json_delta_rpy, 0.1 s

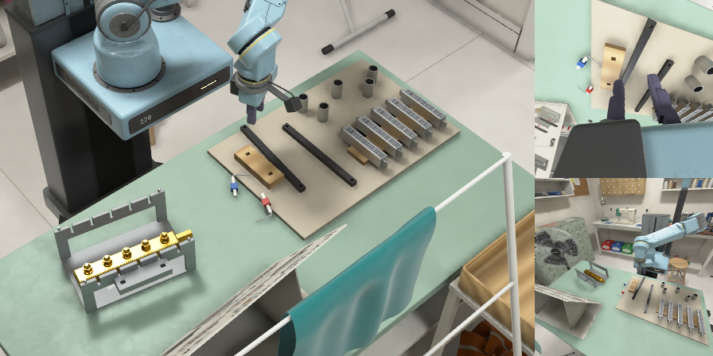R 466 25 117, 0 0 -100, -46 89 0, 30. Camera 1408 -803 1369, -48 45 -75, 66 75 3

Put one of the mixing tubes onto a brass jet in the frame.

{"arm": {"position": {"x": -2.4, "y": 26.3, "z": -1.6}, "rotation": {"roll": 0.0, "pitch": 0.0, "yaw": 8.3}}}
